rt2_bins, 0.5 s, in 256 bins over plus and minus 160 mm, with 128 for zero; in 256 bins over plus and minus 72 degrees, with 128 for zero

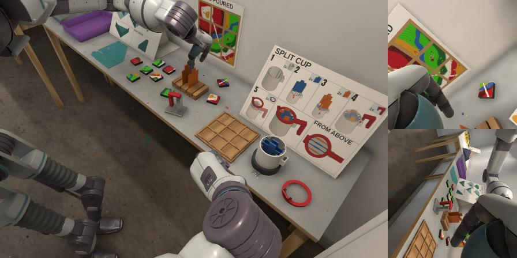R 620 -151 235, 50 51 -70, -66 75 8, 25, tips 21 26 153, 22 90 155, 9 54 93. L 581 401 168, -15 14 -98, -67 -74 0, 26, tips 21 -26 153, 22 -90 154, 9 -54 92. Base. Camera 526 -451 746, 3 65 -76, 100 -5 0

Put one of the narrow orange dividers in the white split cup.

0 128 128 128 128 128 128 201 128 128 128 128 128 128 128 128 128 120 141 123 128 128 129 200 128 128 128 128 128 128 128 128 128 128 128 128
